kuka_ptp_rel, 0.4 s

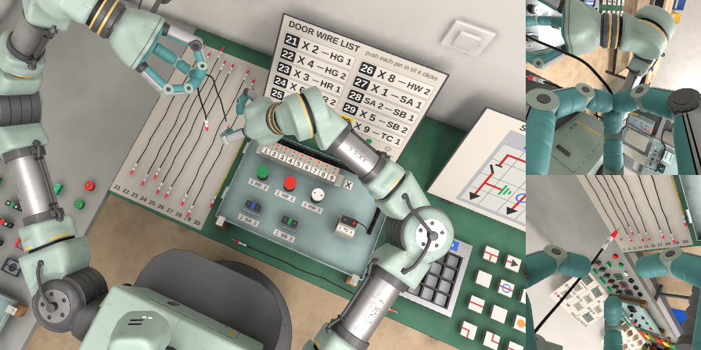R joints 99 17 -78 92 -96 82 22, 489 97 332, 0 59 -81, -86 -41 -30, 44, tips 0 -30 132, 26 15 132, -26 15 133. L joints 107 45 -57 84 -77 104 -25, 458 135 561, 1 -85 -53, 58 -43 69, 0, tips 0 6 133, 6 -4 134, -7 -4 134. Torso joints 385. Base. Camera 191 -98 1196, 24 11 -96, 41 -91 0

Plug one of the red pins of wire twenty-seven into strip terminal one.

R: GRIP(44.2)
